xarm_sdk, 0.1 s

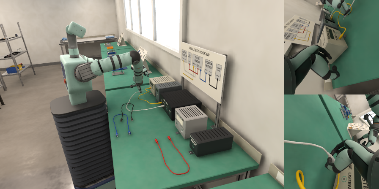R 505 -27 896, 23 -6 -97, 25 97 0, 2, tips 15 28 91, 16 48 92, 5 38 53. L 668 139 962, 40 -6 -91, -4 100 -8, 15, tips 14 -20 91, 14 -59 92, 5 -36 62. Base. Camera -135 -1375 1553, 40 82 -42, 88 -46 -7
right.set_servo_cartesian([504.6, -26.9, 896.1, 179.9, 14.0, 165.6])
right.set_gripper_position(21)
right.move_thumb(15.3, 28.0, 90.6)
right.move_index(15.9, 47.6, 91.7)
right.move_middle(5.4, 37.7, 52.7)
left.set_servo_cartesian([668.5, 139.4, 962.1, -174.9, 23.3, -175.9])
left.set_gripper_position(158)
left.move_thumb(13.9, -20.0, 90.7)
left.move_index(14.3, -58.9, 91.8)
left.move_middle(5.0, -36.3, 62.5)
base.move(0.0, 0.0, 0.0)

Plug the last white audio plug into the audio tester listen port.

right.set_servo_cartesian([503.7, -28.6, 893.6, 179.9, 14.0, 165.7])
right.set_gripper_position(0)
right.move_thumb(16.6, 32.9, 88.8)
right.move_index(16.6, 42.5, 89.2)
right.move_middle(5.4, 37.7, 52.6)
left.set_servo_cartesian([668.5, 139.5, 962.0, -174.9, 23.3, -175.9])
left.set_gripper_position(163)
left.move_thumb(13.9, -19.6, 90.3)
left.move_index(14.1, -59.0, 91.9)
left.move_middle(4.9, -36.2, 62.6)
base.move(-0.1, 0.0, 0.0)
